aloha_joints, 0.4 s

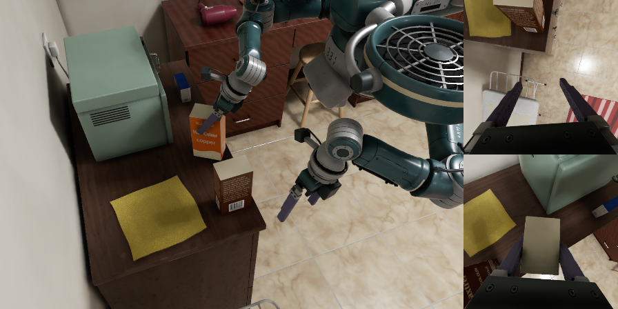R joints 90 9 -96 79 -119 92 105, 461 -82 146, 44 -30 -85, -56 -83 0, 56. L joints 67 64 -50 105 -96 99 -40, 363 278 183, 18 -11 -98, -96 -25 -14, 80. Torso joints 693. Camera 660 656 873, -23 -62 -75, -94 35 1
[1.166, 1.117, -0.870, 1.825, -1.676, 1.723, -0.703, 1.00, 1.577, 0.161, -1.675, 1.379, -2.083, 1.612, 1.828, 0.69, 0.693]

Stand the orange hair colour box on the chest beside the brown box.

[1.165, 1.117, -0.870, 1.824, -1.676, 1.722, -0.704, 1.00, 1.590, 0.090, -1.703, 1.418, -2.095, 1.424, 1.572, 0.66, 0.693]
